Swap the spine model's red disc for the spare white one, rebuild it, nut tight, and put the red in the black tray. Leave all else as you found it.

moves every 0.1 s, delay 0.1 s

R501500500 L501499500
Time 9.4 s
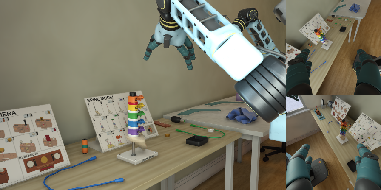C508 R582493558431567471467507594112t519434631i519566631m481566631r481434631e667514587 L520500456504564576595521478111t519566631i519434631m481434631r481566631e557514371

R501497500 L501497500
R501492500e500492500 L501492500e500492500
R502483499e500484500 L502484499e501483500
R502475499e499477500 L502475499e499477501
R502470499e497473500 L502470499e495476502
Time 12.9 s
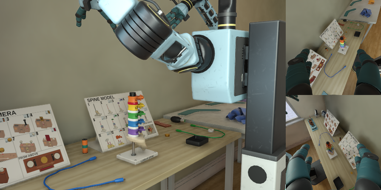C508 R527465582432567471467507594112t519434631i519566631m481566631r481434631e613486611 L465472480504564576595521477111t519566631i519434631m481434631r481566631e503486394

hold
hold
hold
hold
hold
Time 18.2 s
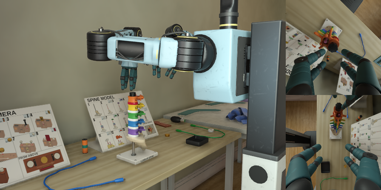C508 R523522578474592471426500567057t519463631i519537631m481537631r481463631e605503611 L484535548491600501483499401037t519527631i519473631m481473631r481527631e467492475

L501510499t500488500i500512500m500512500r500488500
L501505499500500500500t500491500i500509500m500509500r500491500
Lt500495498i500511496m500510496r500490496
Lt500486493i500526488m500522489r500478489
Lt500476487i500539476m500533478r500467478
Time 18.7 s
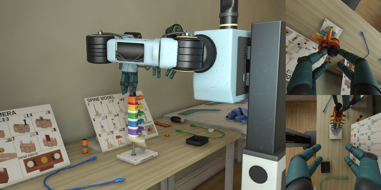C508 R524522578474592471426500567057t519463631i519537631m481537631r481463631e605503611 L484538548491600502480500402023t519519631i519479631m481486629r481514629e467493475

L500501498t500475487i500539476m500528481r500472481
Lt500473486i500542474m500525483r500475483
Lm500524484r500476484
Lt500474487
L499500498500498500500
L499500497500489500500
L499500495500478500500
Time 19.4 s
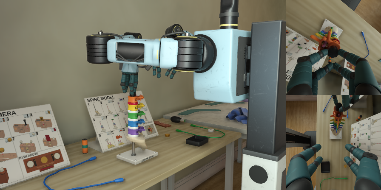C508 R524522578474592471426500567057t519463631i519537631m481537631r481463631e605503611 L484538548492600502482500402020t519517629i519481630m481495625r481505625e466493475

L499500494500471500500
L500500493500468500500
L501500493499467500500
L501500494499468500500
L501500495500477500500
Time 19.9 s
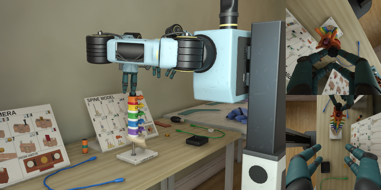C508 R524522578474592471426500567057t519463631i519537631m481537631r481463631e605503611 L484538546492600498525500403021t518517629i519480631m481495625r481505625e467493475

hold
hold
hold
hold
L502500495499476500500t500475488i500540476m500523485r500477485
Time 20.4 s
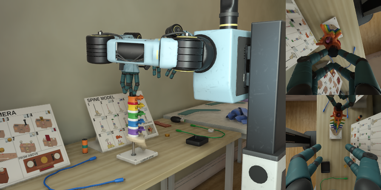C508 R524522578474592471426500567057t519463631i519537631m481537631r481463631e605503611 L484538546492600497539500408021t518518629i519480631m481495625r481505625e466493475

L504500492499451500500t500478490i500537480m500519488r500481488
L507500491499433500500t500480491i500534482m500517490r500483490
L509500492500428500500t500481493i500532484m500515492r500485492
L510500493500426500500t500482493i500531485m500514492r500486492e500499500
L511500495500426500500t501483493i500530486m500513493r500487493e500497499
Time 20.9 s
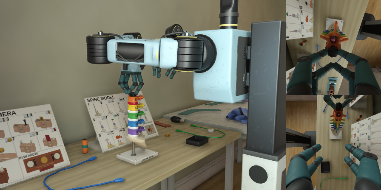C508 R524522578474592471426500567057t519463631i519537631m481537631r481463631e605503611 L486538544496600493587500452021t518518630i519480631m481495626r481505626e467493475

L511500498499426500500t501483494i500529487
L511500500499426500500t500483494i500528487m500512494r500488494
L510500502500426500500i500528488
L509500504500426500500t500483494i500527488
L508500506500425499500r500489494
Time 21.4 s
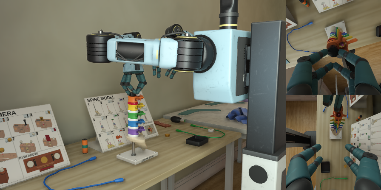C508 R524522578474592471426500567057t519463631i519537631m481537631r481463631e605503611 L491538544505600494576500565021t518519630i519481631m481494626r481506626e467493475

L506500507500425499500t500483494m500511494
L503500508500426500500e500494498
L501500508500426500500
L499500508500426500500
L497500508500426499500i500525489
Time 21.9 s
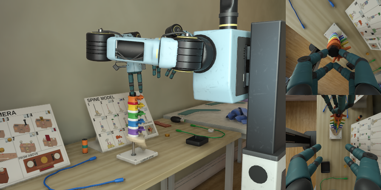C508 R523522578474592471426500567057t519463631i519537631m481537631r481463631e605503611 L492538549508600502476500597021t518519631i519481630m481494626r481506626e467490474

L495500507500426499500
L493500505500425500500
L491500503500425500500
L491500501500426500500
L490500499501426500500
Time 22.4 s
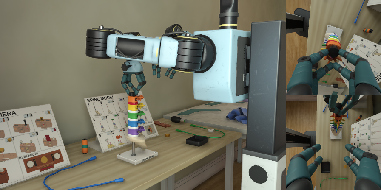C508 R523522578474592471426500567057t519463631i519537631m481537631r481463631e605503611 L489538552502600508402500521021t518519631i519481631m481494626r481506626e467488474

L490501497500426500500e501492499
L491501495500426500500e502490501
L492500493500430500500t500487495i500520492m500508496r500492496
L494500494500449500500t500496499i500507498m500503499r500497499
L497501496500471500500t500501500i500499500m500499500r500501500
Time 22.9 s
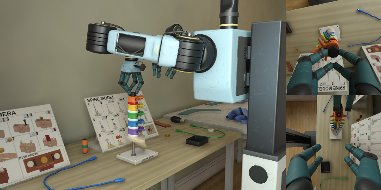C508 R524522578474592471426500567057t519463631i519537631m481537631r481463631e605503611 L485538551494600506428500430021t518519631i519481631m481494626r481506626e467485474

Lt500504500i500498500m500497500r500503500
Lt500505500i500496500m500495500r500505500
Lt500506500i500495499m500488502r500512502
Lt500502500i500496499m500487503r500513503
Li500499500m500489503r500511503
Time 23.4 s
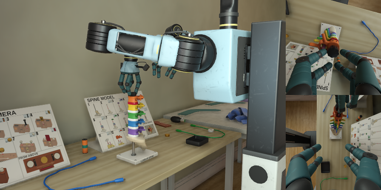C508 R523522578474592471426500567057t519463631i519537631m481537631r481463631e605503611 L484538550493600504448500414032t518524631i519476631m481488627r481512627e468485474

Lm500492502r500508502
L502499500500513501500
L504499503501537500500m500497501r500503501
L507499504501558500500
L509500504500569500500
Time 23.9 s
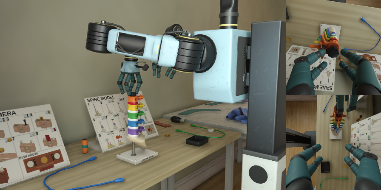C508 R523522578474592471426500567057t519463631i519537631m481537631r481463631e605503611 L485538551494600506429500430034t518525631i519474631m481476631r481524631e467486474

L510499503500573500500
L511500501500574500500
L511499498501574500500
L511500496501574500500
L510499493500575500500
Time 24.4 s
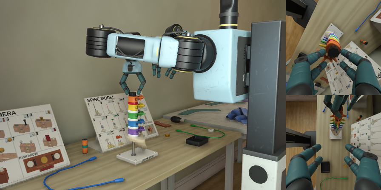C508 R523522578474592471426500567057t519463631i519537631m481537631r481463631e605503611 L490538552503600508405500531034t518525631i519475631m481475631r481525631e467489474

L508500492500575500500e500504502
L506500490500574500500
L505499489500574500500
L503499488500574500500
L500499488500574500500
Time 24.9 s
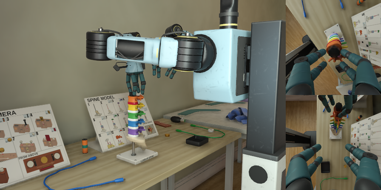C508 R523522578474592471426500567057t519463631i519537631m481537631r481463631e605503611 L493538548508600501486500599034t518525631i519475631m481475631r481525631e467491474

L497500489500574499500
L495500490500574499500
L494500491500575500500
L492500493501575500500
L491499495500574500500e500500500
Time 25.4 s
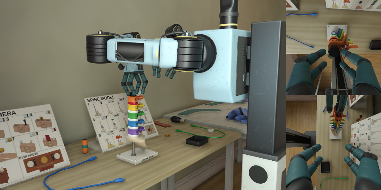C508 R523522578474592471426500567057t519463631i519537631m481537631r481463631e605503611 L491538544505600493583500556034t518525631i519475631m481475631r481525631e467493475

L490499497500574500500e500499500
L490499499500574500500e500499500
L490500502500574500500e500500500
L491500504500574500500e500501500
L492499506500574500500e500501500
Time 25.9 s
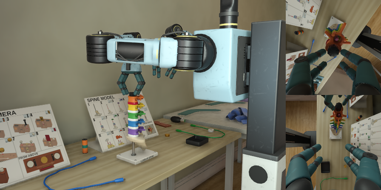C508 R523522578474592471426500567057t519463631i519537631m481537631r481463631e605503611 L486538543496600492587500451034t518525631i519475631m481475631r481525631e467493475

L495499508500575500500e500501500
L496499509500575500500
L499500508500565500500t500496500i500504500m500505500r500495500
L500500506500549500500
L501500503501530500500t500496500i500504500
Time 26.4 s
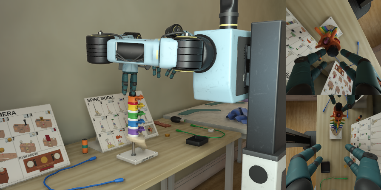C508 R523522578474592471426500567057t519463631i519537631m481537631r481463631e605503611 L484538547492600499500499400030t518523631i519476631m481477631r481523631e467494475

L501499501501515500500t500496500i500499500m500505500r500495500
Lt500496500i500499500
Lt500499500i500504499m500502499r500498499
L500499497500487500500t500496498i500510497m500507497r500493497
L500500494500465500500t500492497i500516495m500512495r500488495
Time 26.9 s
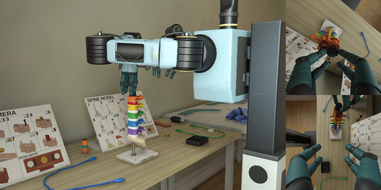C508 R523522578474592471426500567057t519463631i519537631m481537631r481463631e605503611 L484538548492600502480500402026t518519631i519477631m481483631r481517631e466494475

L501500491499445500500t500491496i500517494m500513495r500487495
L503499489500434500500t500490497i500517495
L505499489500431500500
L506499490500430500500e501496502
L508499492500429500500
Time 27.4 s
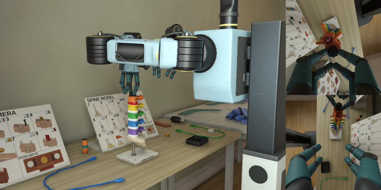C508 R523522578474592471426500567057t519463631i519537631m481537631r481463631e605503611 L485538545493600495561500420023t518518630i519479631m481493626r481507626e467493475

L509499494500429500500
L510499495500429500500
L510499497499430500500
L510500500500430500500
L510500502500430500500
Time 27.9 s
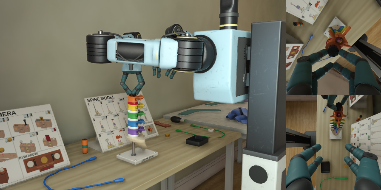C508 R524522578474592471426500567057t519463631i519537631m481537631r481463631e605503611 L489538543501600491599500514023t518519631i519480631m481493626r481507626e467493475

L509499503500429500500
L508499505500429500500
L506500506500429500500e500496499
L504500507500430500500e500495499
L502499508500430500500e500496499
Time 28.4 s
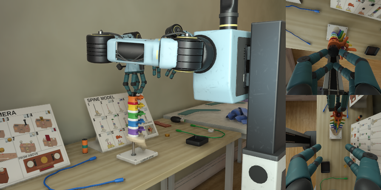C508 R523522578474592471426500567057t519463631i519537631m481537631r481463631e605503611 L492538546508600497537500593023t518519631i519480631m481493626r481507626e467492475

L500499508500430500500e500497499
L498500508500429500500e500495498
L496500507500429500500
L494499506501429500500
L493499504501430500500
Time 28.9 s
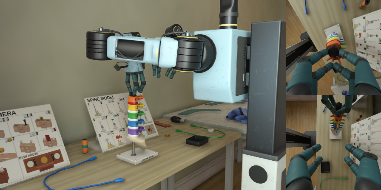C508 R523522578474592471426500567057t519463631i519537631m481537631r481463631e605503611 L492538550507600504446501584023t518520631i519481631m481493626r481507626e467490474

L491500502500430500500
L491500501500430500500
L490499499500429500500
L490499497500429500500
L491500495500429500500
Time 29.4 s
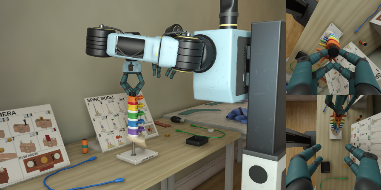C508 R524522578474592471426500567057t519463631i519537631m481537631r481463631e605503611 L487538552499600508401500484023t518520631i519480631m481493626r481507626e467487474

L492500493500430501500e502491501
L494499493500442501500t500494499i500508498m500502500r500498500
L496500494500463500500t500501500i500501500m500501500r500501500
L498500496500482500500t500503500i500498500m500498500r500502500
Lt500504500i500497500m500496500r500504500
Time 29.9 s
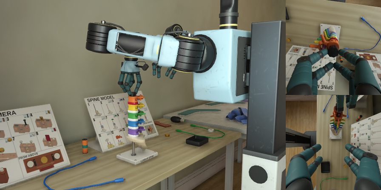C508 R524522578474592471426500567057t519463631i519537631m481537631r481463631e605503611 L484538550493600505446500416025t518520631i519478631m481493627r481508627e467485474

Lt500505500i500496500m500490502r500510502
Lt500503500i500496499m500487503r500512503
Li500498500m500488503r500511503
L501499499i500501500m500491502r500508502
Li500501500r500506501
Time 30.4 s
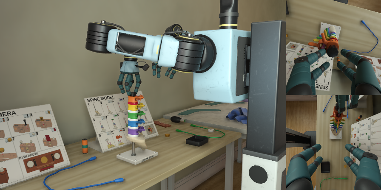C508 R523522578474592471426500567057t519463631i519537631m481537631r481463631e605503611 L484538550493600504448500414035t518525631i519474631m481480630r481520630e467485474

Lm500497501r500504501
L502499501500513500500m500498501
L505500503500537500500
L507500505500558500500
L509500505501569500500
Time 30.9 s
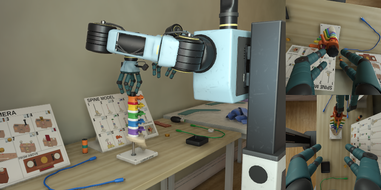C508 R523522578474592471426500567057t519463631i519537631m481537631r481463631e605503611 L485538550494600506429500430034t518525631i519475631m481475631r481525631e467486474

L510499503501573500500
L512500501500574500500
L512499498500574500500
L511500496500574500500
L510499494500574499500e500504502
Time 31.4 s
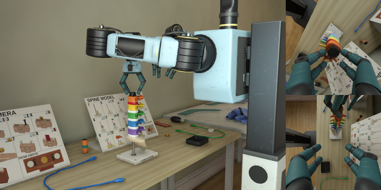C508 R523522578474592471426500567057t519463631i519537631m481537631r481463631e605503611 L490538552503600508405500531034t518525631i519475631m481475631r481525631e467489474

L508500492500574500500
L507500490500575500500
L505500489501575500500
L503499488500574500500
L500499488500574500500
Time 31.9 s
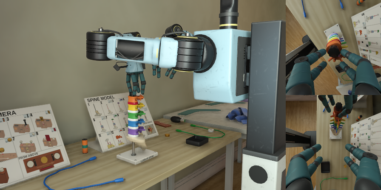C508 R523522578474592471426500567057t519463631i519537631m481537631r481463631e605503611 L493538548508600501486500599034t518525631i519475631m481475631r481525631e467492474

L498499488500574500500
L495500490500574500500
L493500491500574500500
L492500493500574500500e501499503
L491499495500575500500
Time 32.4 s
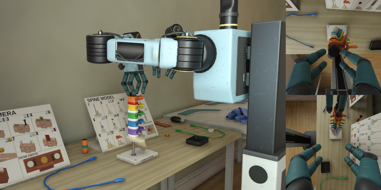C508 R523522578474592471426500567057t519463631i519537631m481537631r481463631e605503611 L491538544505600493582500557034t518525631i519475631m481475631r481525631e467493475

L490499497500575500500
L490499499500574500500
L490500502500574500500
L491500504500574500500
L492500506500574500500
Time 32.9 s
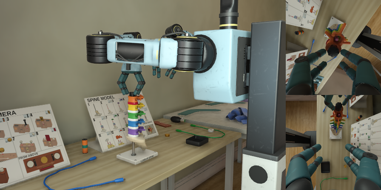C508 R523522578474592471426500567057t519463631i519537631m481537631r481463631e605503611 L486538544496600493587500451034t518525631i519475631m481475631r481525631e467493475

L494499507500574500500
L496499509500574500500
L499499508500565501500t501495500i500505500m500505500r500495500
L500500506500549501500
L501500503500531500500t500495500i500505500m500505500
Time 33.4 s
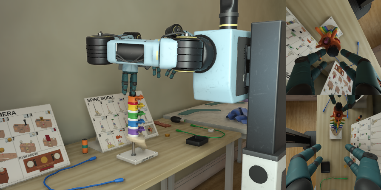C508 R523522578474592471426500567057t519463631i519537631m481537631r481463631e605503611 L484538547491600500500500400029t518522631i519477631m481477631r481523631e467494475

Lt500495500i500499500m500505500r500495500
Lt500499499i500503499m500502499r500498499
Lt500496498i500510497m500508497r500493498
L500499498500488500500t500492497i500517495m500513495r500488496
L501499494500465500500t500491497i500518494m500513495r500487495e500495499
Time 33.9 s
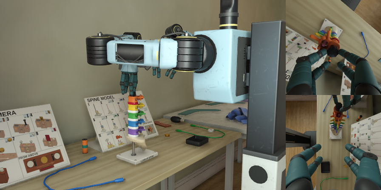C508 R523522578474592471426500567057t519463631i519537631m481537631r481463631e605503611 L484538548492600501482500402024t519519630i519479631m481485630r481515630e467494475

L502499491500445500500t500490497m500510496r500490496
L503499489500434501500t500489497i500517494m500505498
L505499489500431500500
L507499490500430500500r500497499
L508499492500430500500
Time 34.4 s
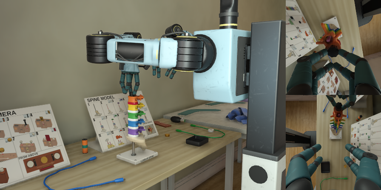C508 R524522578474592471426500567057t519463631i519537631m481537631r481463631e605503611 L485538545493600495561500421022t519518630i519480631m481494626r481507627e467493475

L509499494500429500500
L510499495500429500500
L510499497500429500500
L510499500500430500500
L510499502500430500500e500497499
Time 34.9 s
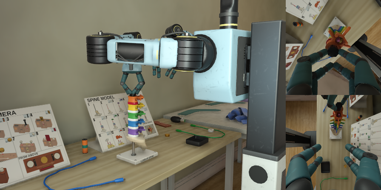C508 R524522578474592471426500567057t519463631i519537631m481537631r481463631e605503611 L489538543501600492599500514022t519519631i519480631m481494626r481507627e467494475

L509499503500430500500e500496499
L508499505500429500500e500497499
L506499506500429500500e500497499
L504499507500429500500e500497499
L502499508500430500500e500497499
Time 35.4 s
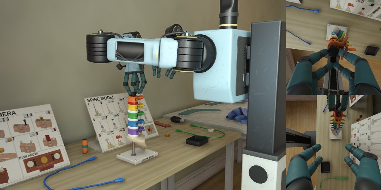C508 R523522578474592471426500567057t519463631i519537631m481537631r481463631e605503611 L492538546508600497537500593022t519519631i519480631m481494626r481507627e467492475

L500499508500430500500e500497499
L498499508500430500500e500496499
L496499507500429500500e500494498
L494499506500429500500
L493499504500429500500
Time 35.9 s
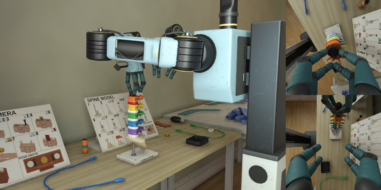C508 R523522578474592471426500567057t519463631i519537631m481537631r481463631e605503611 L492538551507600505437500578022t519519631i519481631m481494626r481507627e467490474

L492499503500429500500
L491499501500430500500
L490499499500430500500
L490499497500430500500
L491499494500429500500e502490500
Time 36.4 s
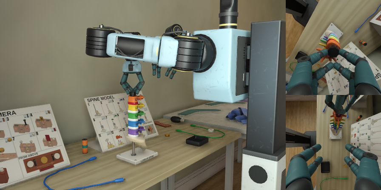C508 R523522578474592471426500567057t519463631i519537631m481537631r481463631e605503611 L487538552499600508401500484022t519519631i519480631m481494626r481507627e467487474

L492499493500429501500e502491500
L494499493500441501500t500494498i500508497m500502499r500498499e502492501
L497499494500463500500t500501500i500501500m500499500r500499500e501497501
L499499496500482500500t500502500i500498500m500498500r500502500
Lt500504500i500497500m500496500r500504500
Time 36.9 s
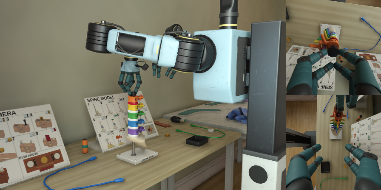C508 R523522578474592471426500567057t519463631i519537631m481537631r481463631e605503611 L484538550493600505444500417024t519520631i519479631m481493627r481507627e468485474

L500500499t500506500i500495500m500490502r500511502
Lt500504500m500487503r500513503
Li500499500m500488503r500512503
Lm500492503r500508502
L501499499500504500500m500495502
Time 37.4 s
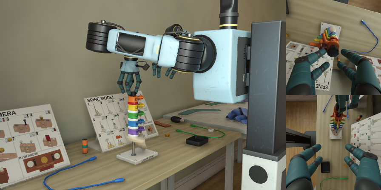C508 R523522578474592471426500567057t519463631i519537631m481537631r481463631e605503611 L484538550493600504449500414035t518525631i519474631m481480630r481521630e468485474

L503499501500525500500m500497501r500503501
L506499504500548500500
L509500505500565500500
L510500504501572500500m500499500
L511500502501574500500
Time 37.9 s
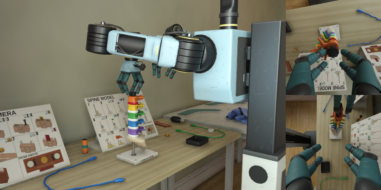C508 R523522578474592471426500567057t519463631i519537631m481537631r481463631e605503611 L486538551496600507411500455034t518525631i519475631m481476631r481524631e467487474

L511500500500574500500
L511499497500574500500
L511499495500574500500
L509499492500574500500e500504502
L508500491500575500500e500504502
